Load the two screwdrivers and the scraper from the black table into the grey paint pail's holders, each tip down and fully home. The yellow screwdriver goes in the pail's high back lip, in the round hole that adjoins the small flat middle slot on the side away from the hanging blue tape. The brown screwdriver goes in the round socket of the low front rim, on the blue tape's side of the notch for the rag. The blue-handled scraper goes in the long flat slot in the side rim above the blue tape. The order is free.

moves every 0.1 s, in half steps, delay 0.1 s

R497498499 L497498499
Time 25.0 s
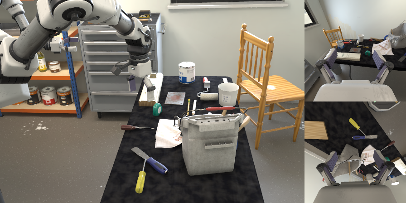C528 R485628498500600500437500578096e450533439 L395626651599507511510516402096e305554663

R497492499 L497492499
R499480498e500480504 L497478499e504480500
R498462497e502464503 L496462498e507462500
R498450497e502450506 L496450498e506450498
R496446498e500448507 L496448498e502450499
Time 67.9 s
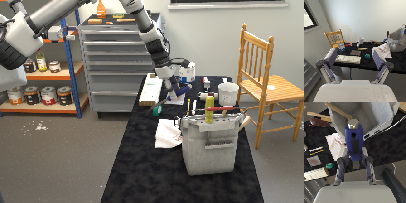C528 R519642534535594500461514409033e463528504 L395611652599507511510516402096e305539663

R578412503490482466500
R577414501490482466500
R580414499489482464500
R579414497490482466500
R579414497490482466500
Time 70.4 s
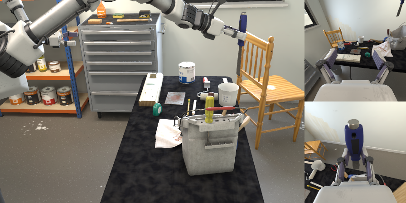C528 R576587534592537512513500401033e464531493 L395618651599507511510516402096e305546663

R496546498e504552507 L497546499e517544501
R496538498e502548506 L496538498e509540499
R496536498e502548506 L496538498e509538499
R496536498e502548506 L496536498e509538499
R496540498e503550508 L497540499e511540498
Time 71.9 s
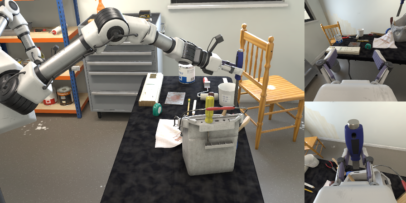C528 R576623534592537512513500401033e464565494 L395654652599507511510516402096e306580663

R497510499 L499512498
hold
L496498498
hold
hold
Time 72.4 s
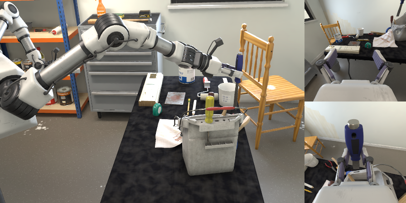C528 R576625534592537512513500401033e464569494 L395656651599507511510516402096e305584663

hold
R485506495499500498500 L497498499
R475514494
R481516496
R492514498
R499512498
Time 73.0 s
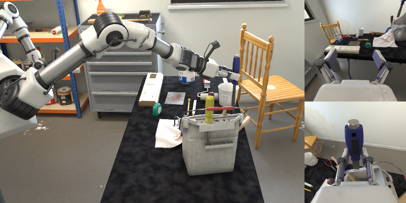C528 R573627534593536512513500401033e463568493 L395656651599507511510516402096e305584663

R502508499
R501506497
R499506498
R496508498
R497510499
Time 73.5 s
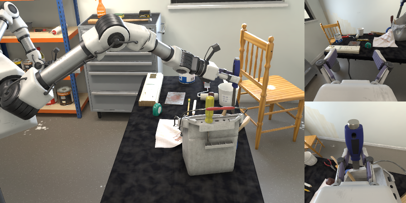C528 R574630534592536512513500401033e464570493 L395656651599507511510516402096e305584663

hold
hold
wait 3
R498498497
hold
hold
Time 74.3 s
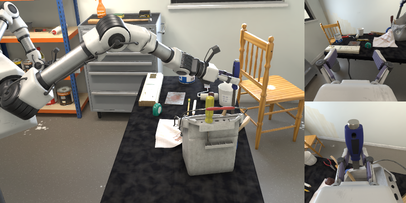C528 R574632534592536512513499401033e465570494 L395656651599507511510516402096e305584663

hold
R495504496
R497512495
R497516495
R498518497
R498518497
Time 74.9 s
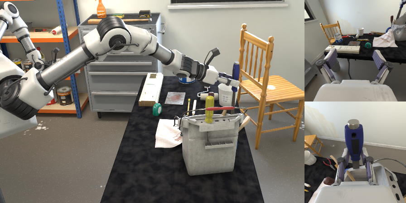C528 R574634533592536512513500401033e465571494 L395656651599507511510516402096e305584663

R497524499
R497548499
R497574499
R497586499
R497584499
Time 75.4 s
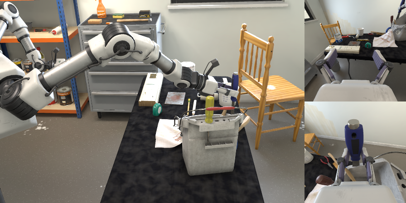C528 R574647533592536512513499401033e468577496 L395656651599507511510516402096e305584663

R497558499
R496534498
R496514498
R496508498
hold
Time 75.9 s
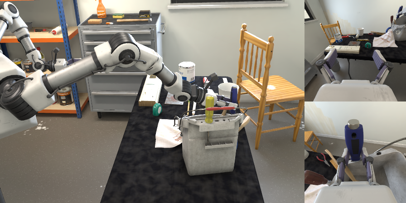C528 R574659533592536512513499401033e471586500 L395656651599507511510516402096e305584663

R499502498
hold
hold
R499502498500500500518
hold
hold
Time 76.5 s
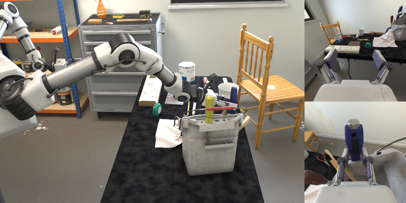C528 R574660533592536511513499401038e471587500 L395656651599507511510516402096e305584663

hold
R494496499
R486492497
R475488494
R460482492
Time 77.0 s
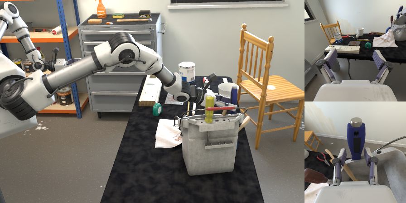C528 R572659533592536512513499401051e471586500 L395656651599507511510516402096e305584663

R444474490
R434460490
R433448488
R433442488
R433442488
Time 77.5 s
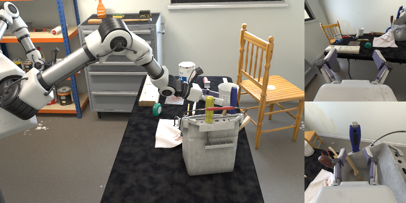C528 R557650531593536512513499401051e466573494 L395656651599507511510516402096e305584663

R433442488
R439446489
R460464492
hold
R499498498
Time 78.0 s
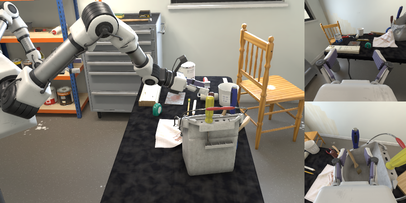C528 R544639530593536512513499401051e457559486 L394656651599507511510516402096e305584663

hold
hold
hold
hold
hold
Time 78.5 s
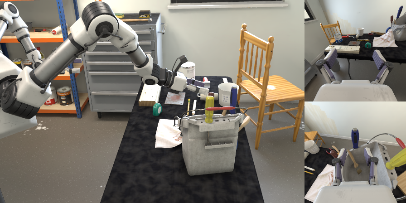C528 R544638530592536512513499401051e457559486 L395656651599507511510516402096e305584663

hold
hold
hold
hold
hold
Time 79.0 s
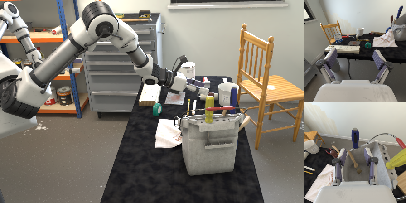C528 R544639530592536512513499401051e457559486 L395656651599507511510516402096e305584663

hold
hold
hold
hold
hold
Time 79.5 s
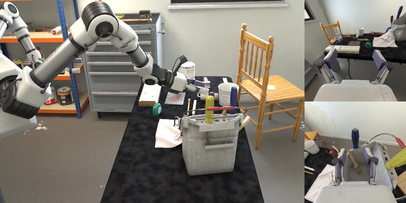C528 R544638530592536512513499401051e457559486 L395656651599507511510516402096e305584663

done
